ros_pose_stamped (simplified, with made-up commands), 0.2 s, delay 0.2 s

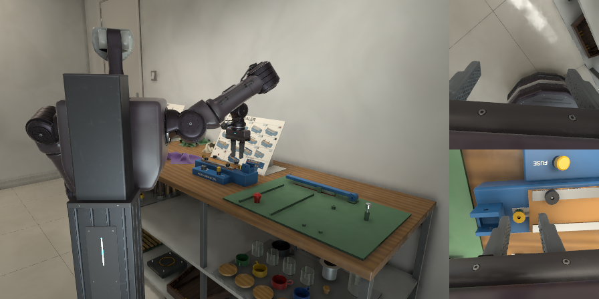R 434 -418 891, 0 0 -100, 72 70 0, 35. L 554 185 648, 0 0 -100, 0 -100 0, 110. Base. Camera -895 -274 1237, 97 -6 -23, -6 -100 2
right_pose: {position: {x: 0.4339, y: -0.4184, z: 0.8907}, orientation: {x: -0.390, y: -0.921, z: -0.001, w: 0.001}}
right_gripper: {position: 0.0354}
left_pose: {position: {x: 0.5537, y: 0.1849, z: 0.6482}, orientation: {x: -1.000, y: 0.000, z: 0.001, w: 0.001}}
left_gripper: {position: 0.1100}
base: {forward: 0.0000, left: 0.0000, turn_left: 0.000}

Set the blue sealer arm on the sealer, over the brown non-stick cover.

right_pose: {position: {x: 0.3949, y: -0.4950, z: 0.9034}, orientation: {x: -0.245, y: -0.969, z: 0.002, w: 0.000}}
left_pose: {position: {x: 0.5537, y: 0.1850, z: 0.6484}, orientation: {x: -1.000, y: 0.000, z: 0.001, w: 0.001}}
